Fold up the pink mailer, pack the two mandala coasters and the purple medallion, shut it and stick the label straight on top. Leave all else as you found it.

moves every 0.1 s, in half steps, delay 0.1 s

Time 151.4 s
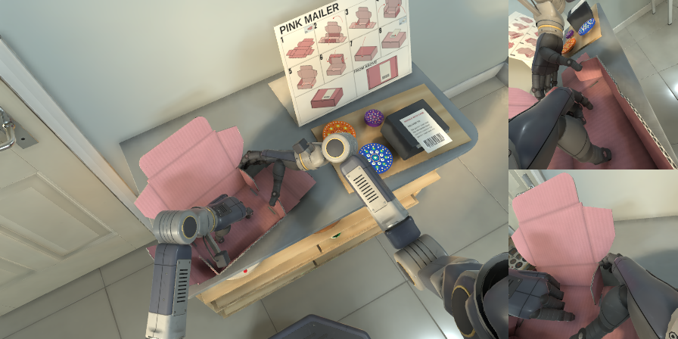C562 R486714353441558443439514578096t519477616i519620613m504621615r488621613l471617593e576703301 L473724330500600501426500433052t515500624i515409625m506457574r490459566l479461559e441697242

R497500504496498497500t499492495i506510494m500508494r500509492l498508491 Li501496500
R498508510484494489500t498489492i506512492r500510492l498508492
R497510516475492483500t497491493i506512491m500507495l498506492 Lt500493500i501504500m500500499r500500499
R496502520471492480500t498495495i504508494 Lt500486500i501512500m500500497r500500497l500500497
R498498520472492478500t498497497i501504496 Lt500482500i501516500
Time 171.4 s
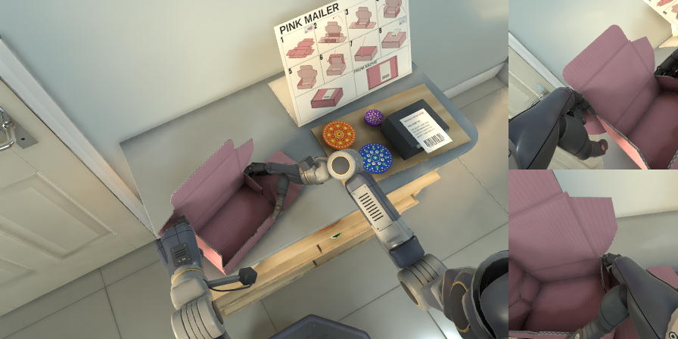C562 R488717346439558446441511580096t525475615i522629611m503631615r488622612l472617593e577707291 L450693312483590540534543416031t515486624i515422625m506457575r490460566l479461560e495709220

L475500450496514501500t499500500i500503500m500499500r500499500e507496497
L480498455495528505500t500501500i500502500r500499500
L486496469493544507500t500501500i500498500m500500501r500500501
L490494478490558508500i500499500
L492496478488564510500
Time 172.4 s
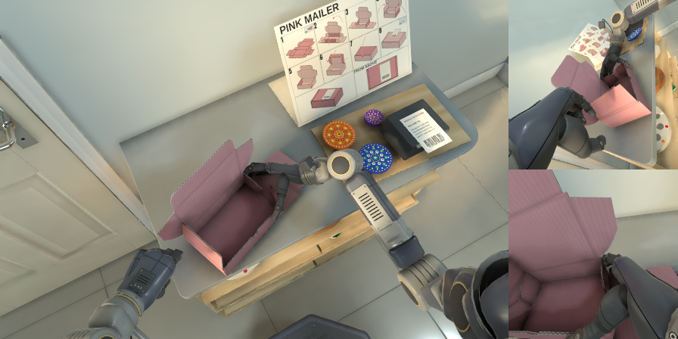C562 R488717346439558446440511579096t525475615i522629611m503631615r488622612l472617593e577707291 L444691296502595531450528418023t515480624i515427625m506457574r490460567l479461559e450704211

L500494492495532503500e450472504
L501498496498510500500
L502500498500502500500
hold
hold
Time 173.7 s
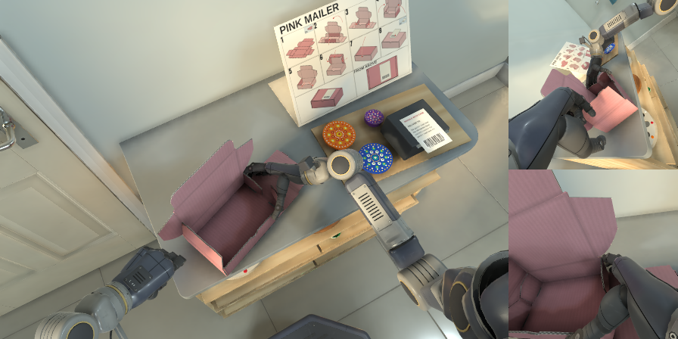C562 R488717346439558446440511579096t525475615i522629611m503631615r488622612l472617593e577707291 L444690294505596527433524429023t515480624i515427625m506457574r490460567l479461559e438698211

L529538528498498502500
L536538536493496505500
L538526534485496511500
L533508529473496525500
L525492525462494535500
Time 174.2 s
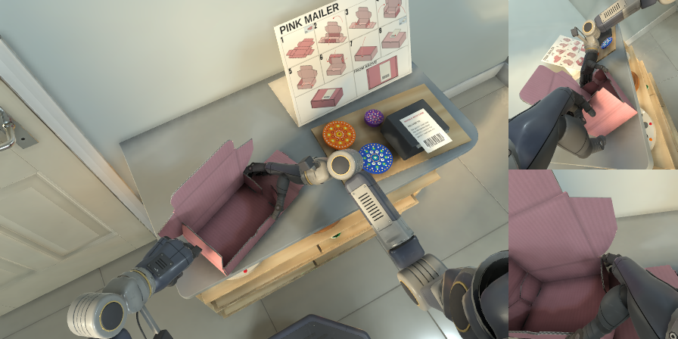C562 R488717346439558446440511579096t525475615i522629611m503631615r488622612l472617593e577707291 L451698301501598521434517427023t515480624i515427625m506457574r490460567l479461559e440699215

L520494522475494524500
L515506515497498505500
L511518508515502487500
L507526507527506475500
L507532507532506474500i499499500
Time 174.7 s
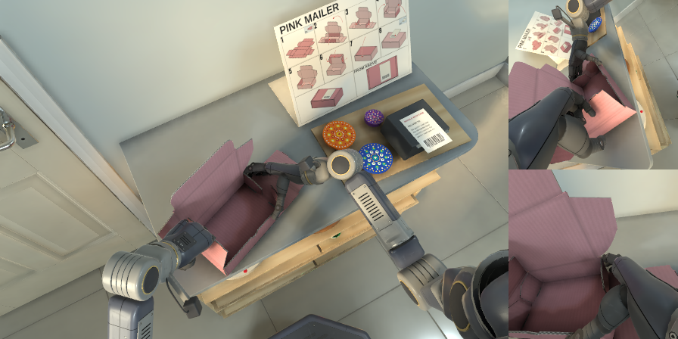C562 R488717346439558446440511579096t525475615i522629611m503631615r488622612l472617593e577707291 L456699306489599508435499424023t515480624i515428625m506457574r490460567l479461559e431693224

L509536508529504475500i499498501e583548453
L510538510527504477500
L510538510527506479500i500497501
L509534508519504485500
L507532505507502493500i500496500
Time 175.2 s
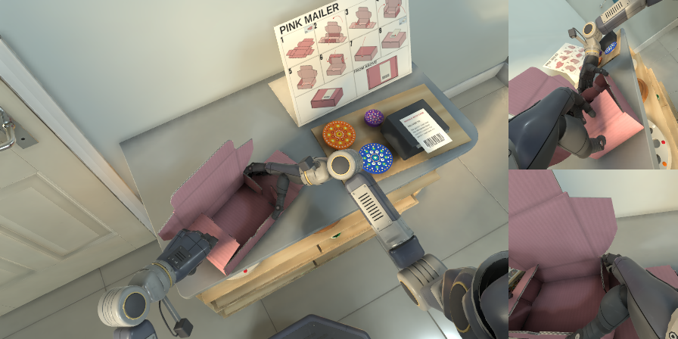C562 R488717346439558446440511579096t525475615i522629611m503631615r488622612l472617593e577707291 L459708310513593535435534432022t515480624i515428626m506457574r490460567l479461559e454706213

L509530508495500503500
L508528510485498513500
L505518507487498512500i500501500
Li500502500
Li500503500
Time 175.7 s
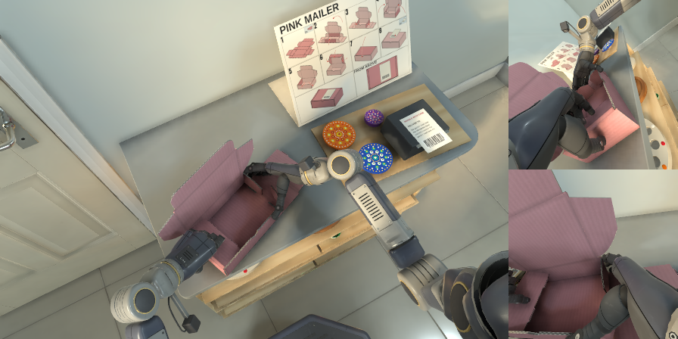C562 R488717346439558446440511579096t525475615i522629611m503631615r488622612l472617593e577707291 L460715312511594533435531431025t515480624i515423625m506457574r490460567l479461559e457707214

hold
Li501504500
L498506498495498503500
L496510497493498507500i501504500
L497510495493500507500t500498501i500505500
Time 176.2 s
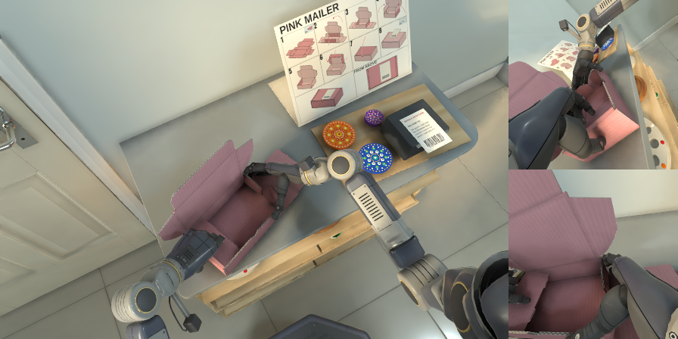C562 R488717346439558446440511579096t525475615i522629611m503631615r488622612l472617593e577707291 L460715312509594532435530430025t515480624i515424626m506457574r490460567l479461559e456707214

L497508495493500507500t500499501
L495508495491498506500
L495508495491498506500
L496506497493498507500t500500499
L496508497493498507500i501504499
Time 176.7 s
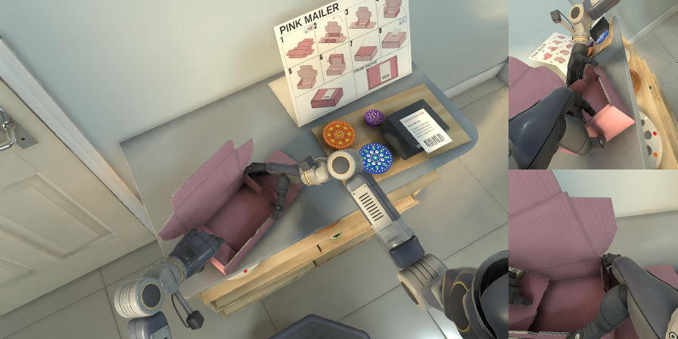C562 R488717346439558446440511579096t525475615i522629611m503631615r488622612l472617593e577707291 L460717311504597526434522428023t515479625i515426626m506456574r490460567l479461559e454706215

L496508497493500507500
L496508497493500507500t500501500
L496508497493498505500i500503500
L496508497495498505500
L496508497495498505500m500500503
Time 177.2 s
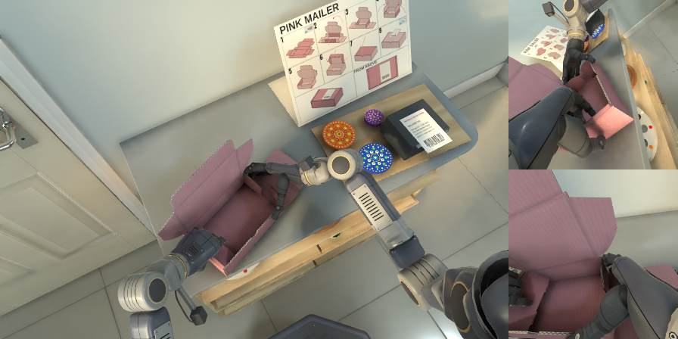C562 R488717346439558446440511579096t525475615i522629611m503631615r488622612l472617593e577707291 L460717311499598521434515427023t515480624i515427625m506456573r490460567l479461559e450705216

L496510497493498505500i500502500
L496510497493500505500
L496510497493500505500
L496512497493498505500m499501504
L496512497493498505500i500501500
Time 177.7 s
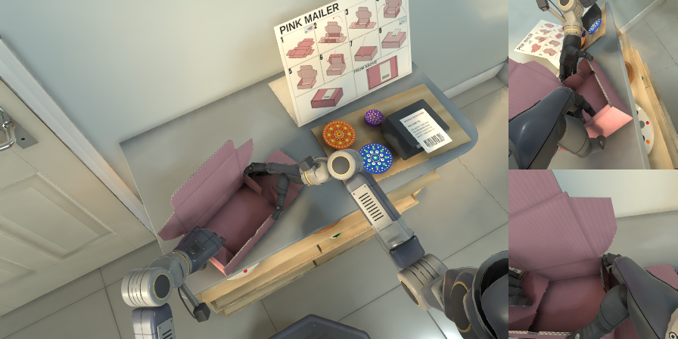C562 R488717346439558446440511579096t525475615i522629611m503631615r488622612l472617593e577707291 L459718311495598517433509426023t515480624i515428625m506456573r490460567l479461559e448704218

hold
Lm500500505
hold
Lm500500506
L497512495
hold
L497512495496500501500i499501499
Lm500499506
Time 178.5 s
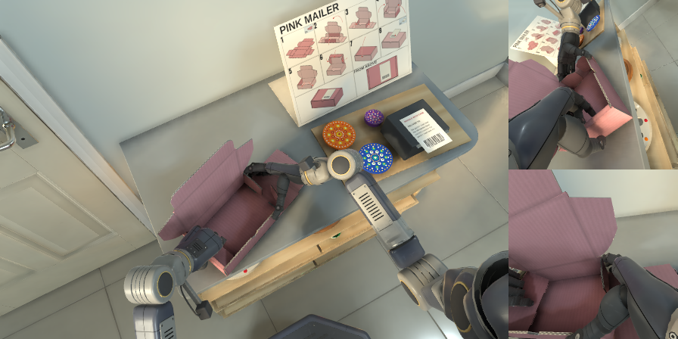C562 R488717346439558446440511579096t525475615i522629611m503631615r488622612l472617593e577707291 L459718311493599514434506425023t515480624i515427626m506457573r490460567l479461559e447703218

hold
Lm500499507
hold
L496512497i500502500
hold
hold
Li501502501m500499507
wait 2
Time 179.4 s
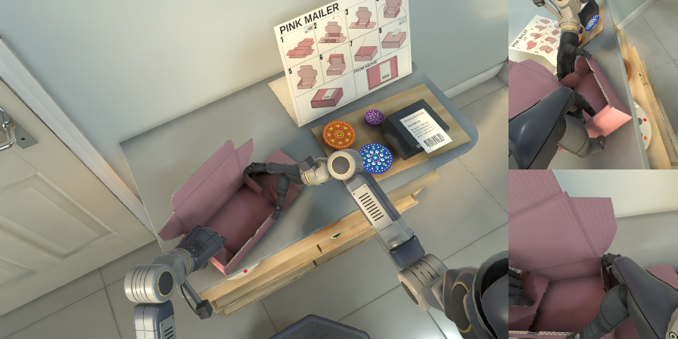C562 R488717346439558446440511579096t525475615i522629611m503631615r488622612l472617593e577707291 L459718311493599514434505425023t515480624i515426626m506457574r490460567l479461559e446703219

hold
hold
Li500502499
Lm500500505
Lm500500503
Lm500500501
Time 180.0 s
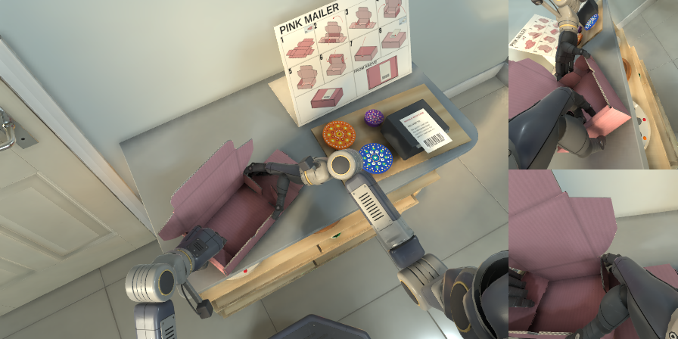C562 R488717346439558446440511579096t525475615i522629611m503631615r488622612l472617593e577707291 L460719311493599513434505425023t515480624i515428625m506456579r490460567l479461559e446703219

hold
Lm500500499
Lm500501500
Li500500501m500501499
hold
Lm500502498
Li500500499m500502498
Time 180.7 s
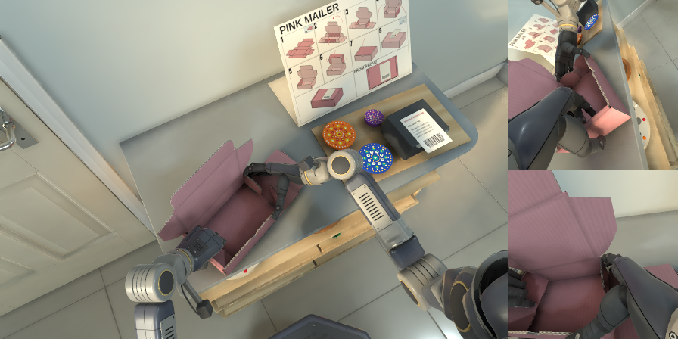C562 R488717346439558446440511579096t525475615i522629611m503631615r488622612l472616593e577707291 L459719311493599513434505425024t515480624i515427626m506455578r490460567l479461559e446703219

Lm500502497
Lm500502496
hold
hold
hold
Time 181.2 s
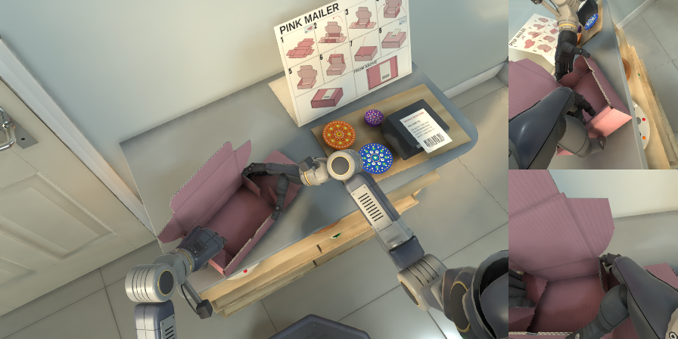C562 R488717346439558446440511579096t525475615i522628611m503631615r488622612l472616593e577707291 L459719311493599513434505425023t515480624i515426625m506457574r490460567l479461559e447703219

L497498495
L495496495
L495496497
Li499502500
hold
Lm499500500
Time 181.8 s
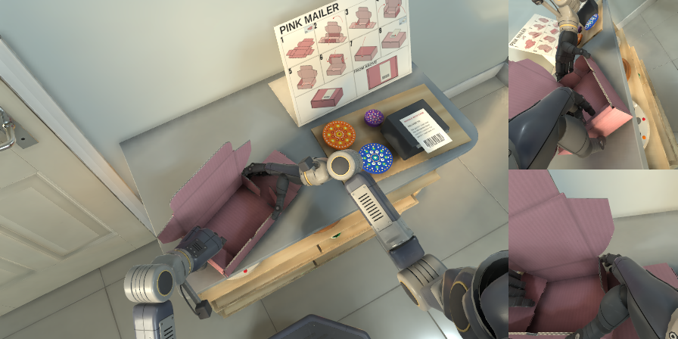C562 R488717346439558446440511579096t525475615i522628611m503631615r488622612l472616593e577707291 L459719311493599513434505425024t515480624i514425625m506458573r490460567l479461559e446703219

Li500503500
Lm500499501
hold
Li501504500
L498502498
hold
Li500504500
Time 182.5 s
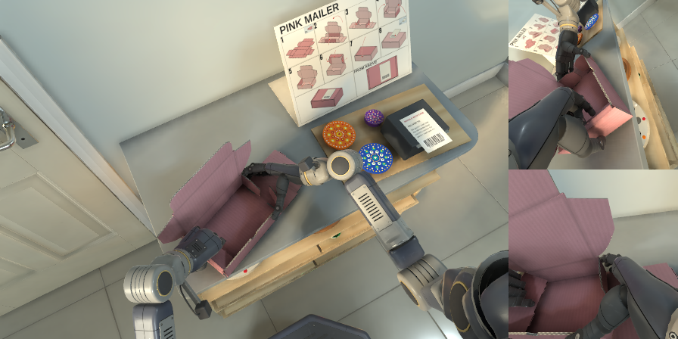C562 R488717346439558446440511579096t525475615i522628611m503631615r488622612l472616593e577707291 L459719311493599513434505425024t515480624i515426626m506457573r490460567l479461559e446703218

Lm500500501
hold
Lm500500502
Li500504499
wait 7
Li501503499m500499500
hold
hold
hold
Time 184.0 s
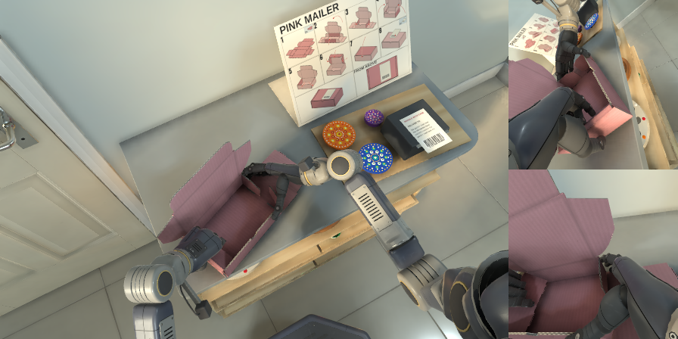C562 R488717346439558446440511579096t525475615i522628611m503631615r488622612l472616593e577707291 L459719311493599513434505425024t515480624i515427625m506456574r490460567l479461559e446703218

Li500503500m500501500
hold
hold
hold
Li500502500
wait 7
L501500496500498500500t500502500i499500500
Lm500501500
L501500496500498500500i500500499
L501500496500498500500i500500499
L501500496500498500500
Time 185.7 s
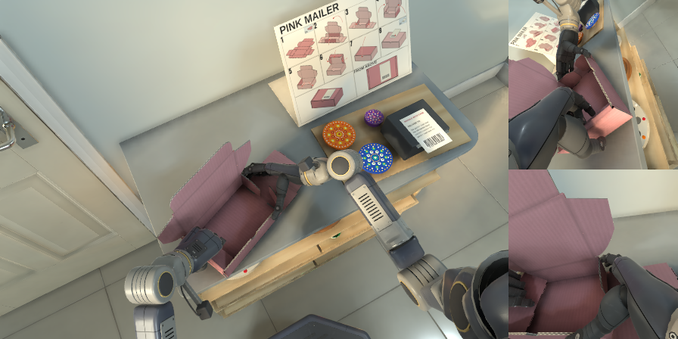C562 R488717346439558446440511579096t525475615i522628612m503631615r488622612l472616593e577707291 L459719310493599513435505424026t515482624i515426625m506456575r490460567l479461559e447704218

Lm499501499
Ri500494504 Li500501500
Ri501494504
Lt500496500i500499501m500500499
Ri501494504 Lt500495500m501500500
L498502498t500495500
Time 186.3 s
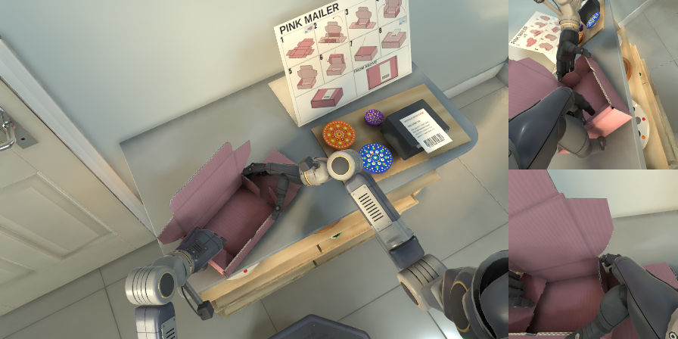C562 R488717346439558446441511580096t525475615i523627612m503631615r488622612l472616593e577707291 L459719310492599513435505424025t515480624i515423625m506457574r490460567l479461559e448704218

Lt500496500
Lt500496500
hold
Lt500501500i501502500
Lt501487497i502516497m500500499r500500498l500500499
Lt503473491i504530492m500500497r500500497l501500497
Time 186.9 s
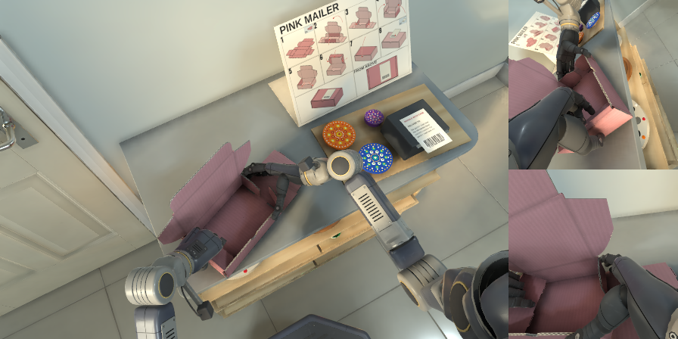C562 R488717346439558446441511580096t525475615i523627612m503631615r488622612l472616593e577707291 L459719310492599513435505424021t515475624i515423626m506456574r490460567l479461559e448704218

Lt502476492i503525493r500500497
Lt503472490i502516495m500500497r500500497l501499497
Lt503470489i500508498r500500497
Lt503470488m500500497r500500497l500500498
Lt504469487i501507497r500500497l500500498
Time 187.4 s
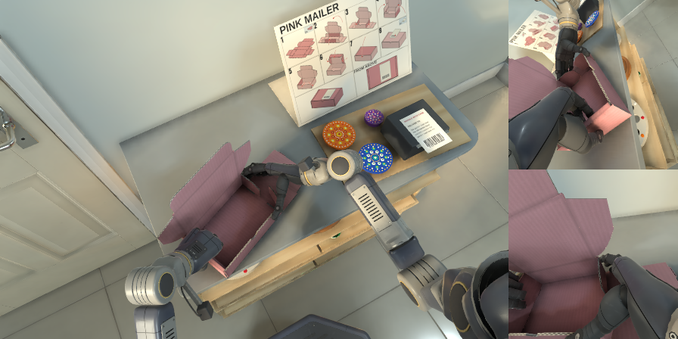C562 R488717346439558446441511580096t525475615i523627612m503631615r488622612l472616593e577707291 L459719310492599512435504424004t515469623i517445621m506453574r490460562l479460555e447704218

Lt504469486i501508497m500500497l500499498
Lt505469486i502509496m500501496r500499498
Lt505468485m500501496l500499499
Lt505468485i502510496m500501496r500499498l500499499
Lt505467484i502510495
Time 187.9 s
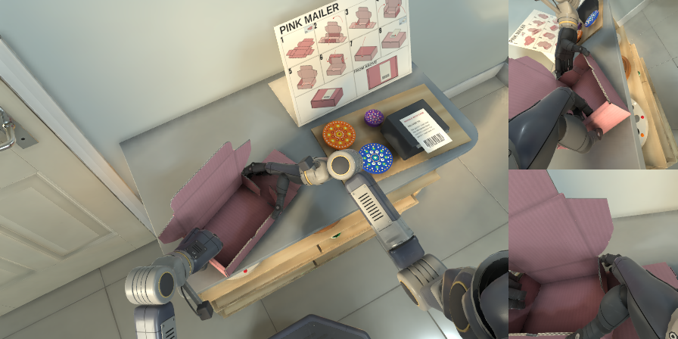C562 R488717346439558446441511580096t525475615i523627612m503631615r488622612l472616593e577707291 L459719310491599512435503424003t516466623i518446621m506450572r490459559l479459553e447704218

L502500498t505467483i502511495r499499499
Lt505466483i501511495m500502497r499499499l500500499
Lt505466482
Lr500499499
hold
L502500498t505467483r500499499
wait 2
L500500498510500492500t505466482
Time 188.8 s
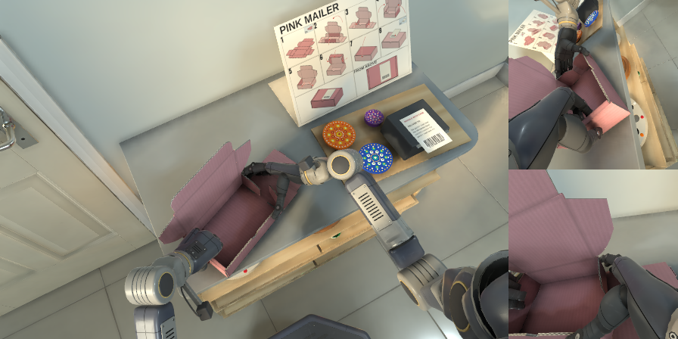C562 R488717346439558446441511580096t525475615i523627612m503631615r488622612l472616593e577707291 L458719310492599512435503424003t516465622i517447621m506448571r490457556l478459551e447704218

L501498496517502485500t506466482
L499498496522502484500t505468484i502510495e544516476
L498498498522502484500
L499498496522502482500
L499498496522502482500
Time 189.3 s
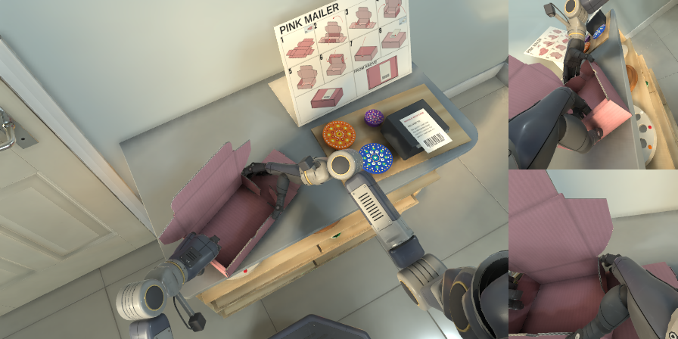C562 R488717346439558446441512580096t525475615i524627612m503631615r488622612l472616593e577707291 L459719309502597525435520427005t516467623i517447621m505446573r490457556l478459551e455706214

L499500496522502482500i502509496
L498500498520502482500t505466483
L500500498520502482500t506460479i503517493
L502500498520502484500t505462480i502519492m500502499
R499504494502498502500 L504498499520504484500i504521491
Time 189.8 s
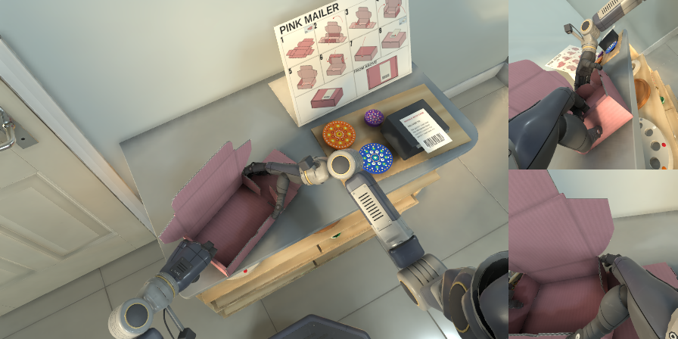C562 R488717346439558446441511580096t524475615i523628612m503631615r488622612l472616593e577707291 L458718309517590541438542434001t516462622i516443623m506450568r490457556l478459551e467709212

L504498499517504485500t506465481i505524489
L504498501512502490500t505467483i503525488m500501499
Lt506466482m500501499
hold
Lm500501499
hold
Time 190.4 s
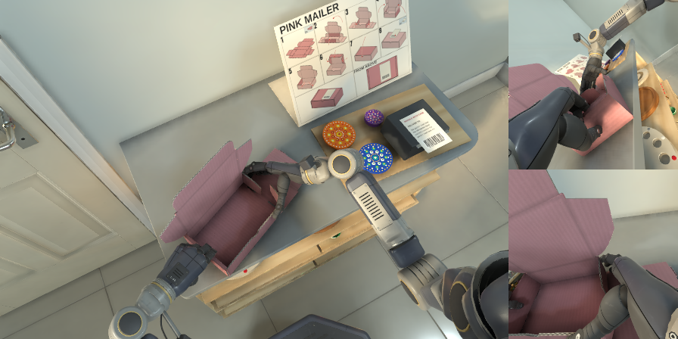C562 R488717346439558446441511580096t524475615i523628612m503631615r488622612l472616593e577707291 L458718309523584548441552438000t517462623i517442624m506452566r490457556l478459551e473710213

L506496499m500501498
hold
R497502493t498502501i501495503 L506496501503502496500
R505492503t499501500i500498501l500501500 L506496501495500503500m500501499
R517478516t500499499i500501499m500501499r500501499 L508498502488500510500
R540456536t498497499i500502498m500502498r500503498l500502498 L508500502483498515500
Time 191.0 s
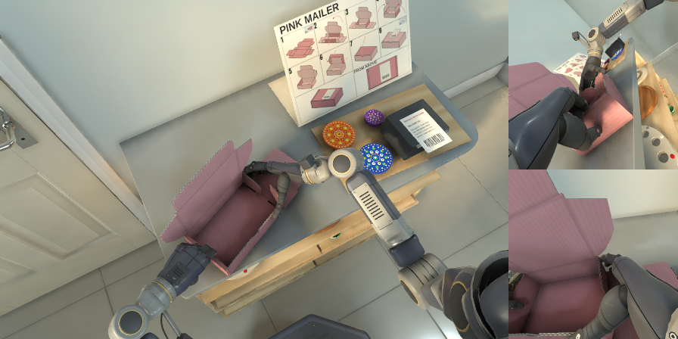C562 R488716347439558446440511579096t524475615i523628611m503631615r488622612l472617593e577707292 L458718309521586546440549437000t517461622i518441624m506454564r490457556l478459551e472710213

R557440552t501495497i500504497m500504497r500504497 L504502501480496516500
R554432545t499491493i499506493m500505492r500508493l498507493 L504504501478496516500i504527486m500501499
R542436533t496492493i499504495m501503493l498506493 L504506501478496518500
R523462517t494495495i499500498m501499496r500504496l498505494 L504510503478496518500
R507486504i499498501m501496500 L502510502478496516500e443484509
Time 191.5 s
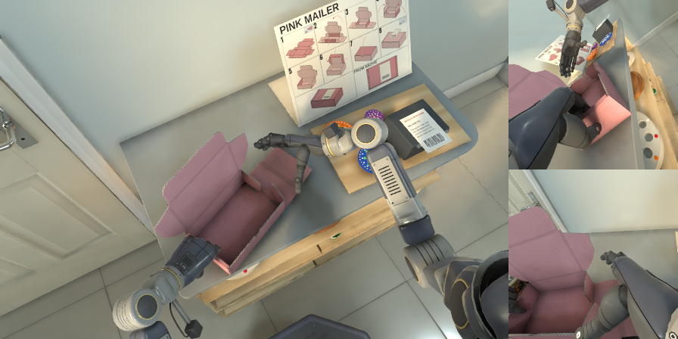C562 R501701358439558446440510579096t521466609i522633606m503636608r488630606l470623586e580702302 L459718309506595529436526428000t517458622i516440624m506455562r490457556l478459551e461708213

Rt497499499i499497501m500496501 L500510500485498511500
hold
L498512500
Rm500499500
hold
hold
